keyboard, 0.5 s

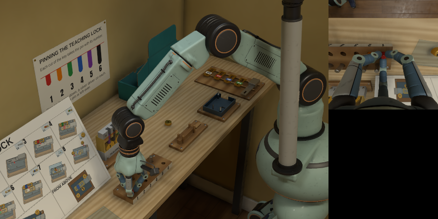R -100 1065 1101, 0 100 -1, -90 0 -43, 9, tips 0 -13 147, 12 6 147, -11 6 147. Base. Camera 1101, 0 57 82, 100 0 0

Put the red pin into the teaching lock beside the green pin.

> a1 r42 w5 thumb 0 14 -10 index -17 -10 -15 middle 18 -10 -16
